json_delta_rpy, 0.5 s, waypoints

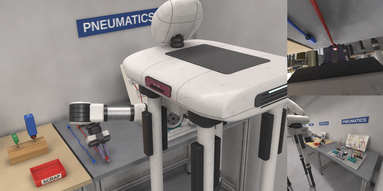R 496 204 35, -70 0 -71, 0 -100 0, 14. Base. Camera -717 676 892, 79 -47 -39, -53 -85 -6

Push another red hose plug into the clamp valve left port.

{"arm": {"position": {"x": 73.5, "y": -85.0, "z": 106.6}, "rotation": {"roll": 0.1, "pitch": -24.6, "yaw": 4.2}, "grip": 0.00}}
